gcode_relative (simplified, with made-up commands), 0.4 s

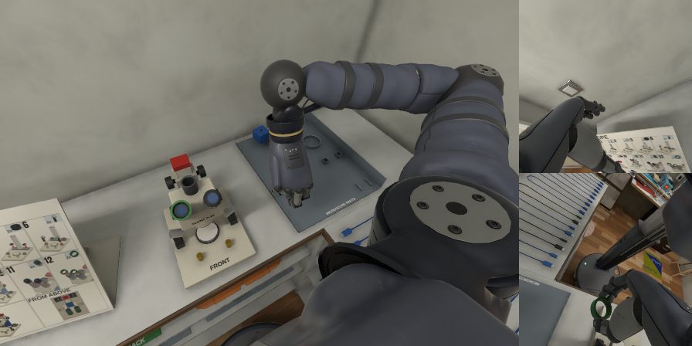R 298 -297 232, 26 -12 -96, -88 37 -29, 29, tips 15 24 124, 24 69 126, 6 68 125, -10 43 56, -22 41 51. L 550 200 444, 0 0 -100, -100 0 0, 96, tips 15 12 123, 21 -106 124, 4 -106 125, -13 -107 122, -28 -104 102. Base. Head -40 50. Camera 109 -50 644, 49 -41 -77, -64 -76 0

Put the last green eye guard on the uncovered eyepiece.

T1 G91 G1 X15.1 Y79.7 Z50.1 A-3.9 B-8.3 C5.7 S14.8
